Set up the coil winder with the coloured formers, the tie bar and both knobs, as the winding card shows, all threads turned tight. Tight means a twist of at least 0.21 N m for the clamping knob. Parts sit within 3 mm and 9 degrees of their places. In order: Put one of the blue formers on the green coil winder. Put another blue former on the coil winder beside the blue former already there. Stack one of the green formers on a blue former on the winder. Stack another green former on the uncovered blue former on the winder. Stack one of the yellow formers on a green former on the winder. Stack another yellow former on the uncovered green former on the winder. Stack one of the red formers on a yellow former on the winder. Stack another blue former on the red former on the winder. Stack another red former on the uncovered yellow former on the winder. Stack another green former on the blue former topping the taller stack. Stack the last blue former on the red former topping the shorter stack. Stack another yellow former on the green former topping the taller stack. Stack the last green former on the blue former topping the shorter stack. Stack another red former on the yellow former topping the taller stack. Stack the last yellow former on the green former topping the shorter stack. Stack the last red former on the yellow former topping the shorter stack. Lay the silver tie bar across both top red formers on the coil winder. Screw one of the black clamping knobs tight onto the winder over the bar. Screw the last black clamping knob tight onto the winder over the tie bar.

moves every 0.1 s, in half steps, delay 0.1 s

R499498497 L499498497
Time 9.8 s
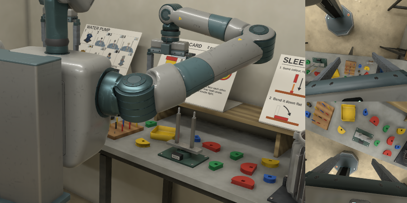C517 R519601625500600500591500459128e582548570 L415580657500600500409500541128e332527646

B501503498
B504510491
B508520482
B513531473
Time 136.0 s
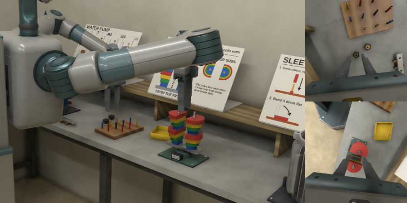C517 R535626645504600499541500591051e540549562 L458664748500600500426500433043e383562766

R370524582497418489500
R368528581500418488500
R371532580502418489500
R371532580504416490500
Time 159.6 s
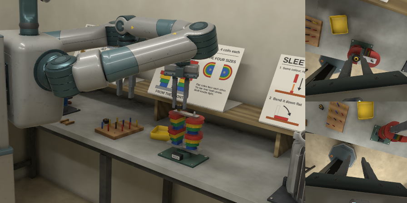C517 R480614639500600500585500447043e539548579 L533626649500600500593500464030e464563700

L497500501500654500500e502512497
L497500501500654500500
L497500501500654500500
L496500500500656500500
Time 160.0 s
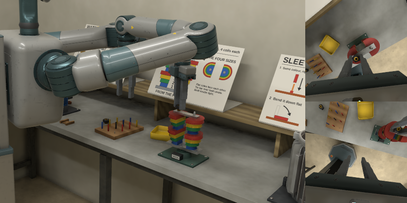C517 R480614639500600500585500447043e539548579 L533627648500600500537500407030e465564700

L496500500500648500500e501510498
L494500501500610500500
L494500501500566500512
hold
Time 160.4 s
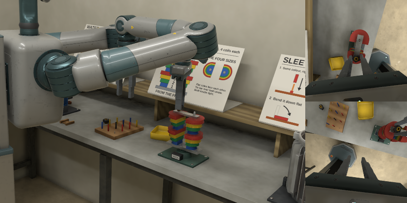C517 R480614639500600500585500447043e539548579 L533627648500600500461500408030e465566700

hold
hold
hold
hold
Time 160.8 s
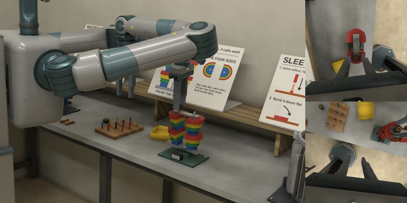C517 R480614639500600500585500447043e539548579 L533627648500600500450500413042e465566700

L497498501500452500500
L497498501500406500500
L497498501500366500500e499492497
L497498501500350500500
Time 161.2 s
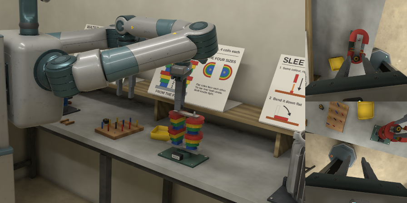C517 R480614639500600500585500447043e539548579 L533627648500600500475500403042e465566700

L497496501500344500500
L497496501500342500500
L497498501500340500500e499490497
L497498501500340500500
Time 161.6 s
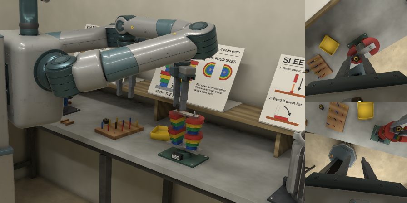C517 R480614639500600500585500447043e539548579 L533627648500600500554500416042e465565700

L497498501502340501500
L496498500502342501500
L496498500500342500500e499488497
L496498500501342498500
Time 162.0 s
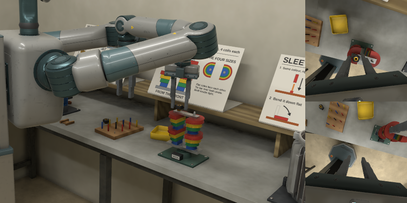C517 R480614639500600500585500447043e539548579 L533627648499600500599501484042e465563699

L496496502501340498500
L494498501500340500500
L497498501500340500500e499488494
L497498501500342500500
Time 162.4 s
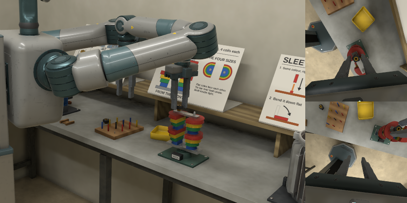C517 R480614639500600500585500447043e539548579 L533627649500600500577500564042e464561700

L497498501500342500500
L496496500500342500500e499486494
L496498500500340500500
L497498501500340500500e501484491
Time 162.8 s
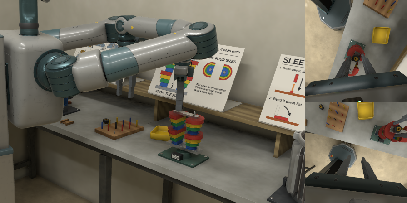C517 R480614639500600500585500447043e539548579 L533627649500600500504500600042e464558699

L497498501500340500500
L497496501500342500500e497480493
L496498500500342500500
L496498500501350498500
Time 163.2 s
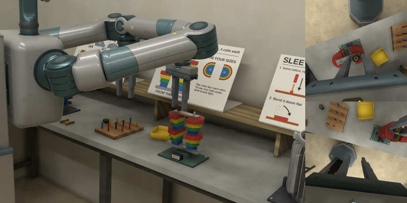C517 R480614639500600500585500447043e539548579 L533627649499600500428499569042e464555698

L496498500501388498500e496484495
L497498501501434498460
L497498501498470499460
L497498501498490499460
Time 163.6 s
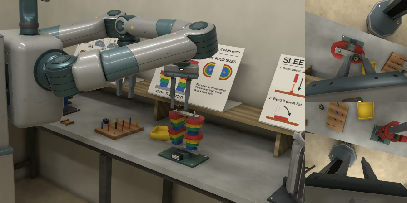C517 R480614639500600500585500447043e539548579 L533627648500600501402500518042e463552697

hold
L497496501500500500500
hold
L496496500500500500490
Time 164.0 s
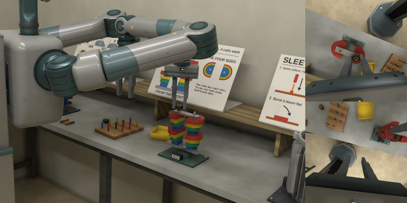C517 R480614639500600500585500447043e539548579 L533627649500600500401500516030e463552698

L496496500500500500490
L496496500500500500490
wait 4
L496498500500548500500
L496498500500594500500
L496498500500636500500e505524503
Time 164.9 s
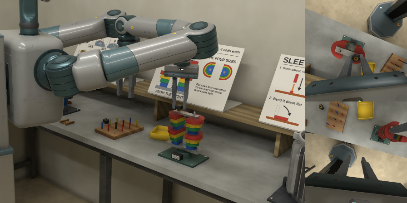C517 R480614639500600500585500447043e539548579 L533627649500600500402500519030e463552698

L496498500500652500500
L494498501500658500500
L494498501500658500500e507524500
L494498501500660500500
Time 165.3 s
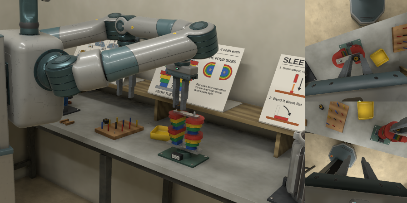C517 R480614639500600500585500447043e539548579 L533627648500600500441500581030e463556699

L494498501500660500500
L494498501500660500500e506522499
L494498501500660500500
L494498501500660500500
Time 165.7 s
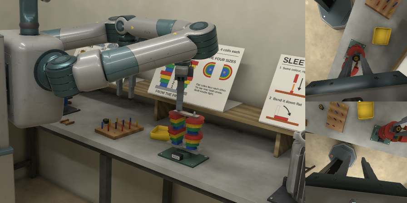C517 R480614639500600500585500447043e539548579 L533627648500600500521500598030e464559699

L494498501500660500500e503516499
L496498502500660500500
L496498502500660500500
L496498502500660500500e505516496
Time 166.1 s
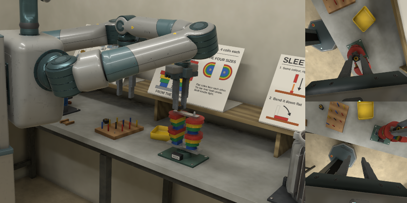C517 R480614639500600500585500447043e539548579 L533627648500600500588500548030e464561700

L496498502500660500500
L496498502500660500500
L496498502500660500500e500512500
L496498502500658500500
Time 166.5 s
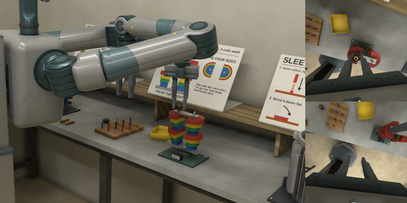C517 R480614639500600500585500447043e539548579 L533627648500600500594500466030e465564700

L496498502500660500500
L496498502500660500500e500512500
L496498502500660500500
L496498502500660500500
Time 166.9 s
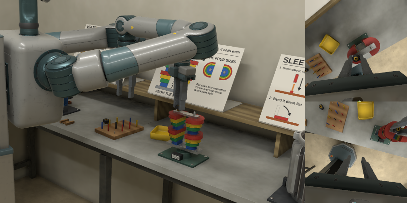C517 R480614639500600500585500447043e539548579 L533627648500600500537500407030e465565700

L496498502500652500500e505508496
L496498502500612500500
L497498501500566500512
hold
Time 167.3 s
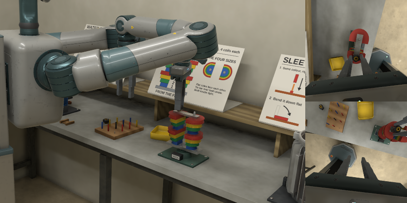C517 R480614639500600500585500447043e539548579 L533627648500600500459500409030e465566700

hold
hold
hold
hold
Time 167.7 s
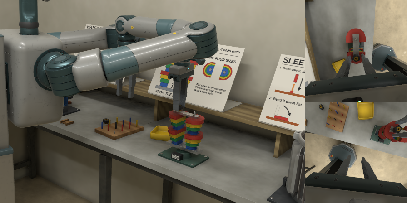C517 R480614639500600500585500447043e539548579 L533627649500600500448500415042e465566700

L497498501500454500500
L497498501500406500500
L497498501500366500500e500494496
L497496501500348500500
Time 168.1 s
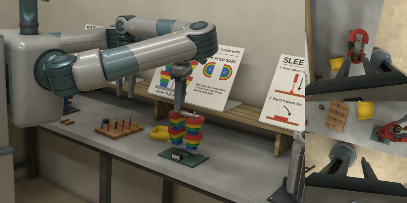C517 R480614639500600500585500447043e539548579 L533627649500600500472500404042e465566700

L497496501500344500500
L496496500501342498500e498492499
L496498500501340498500
L497498501501340498500e498490499
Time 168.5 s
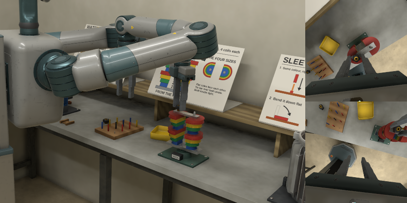C517 R480614639500600500585500447043e539548579 L533627648500600500552500414042e465565700

L497498501500340500500
L496498502500340500500e500488496
L497498501500340500500
L496498500500342500500
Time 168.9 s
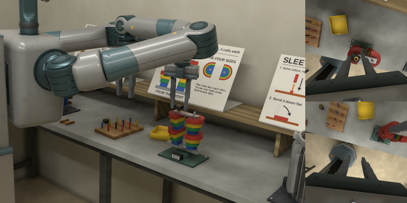C517 R480614639500600500585500447043e539548579 L533627649500600500598500483042e465563700

L497496501500342500500e500490496
L496498500500342500500
L497498501500340500500e498484496
L497498501500340500500
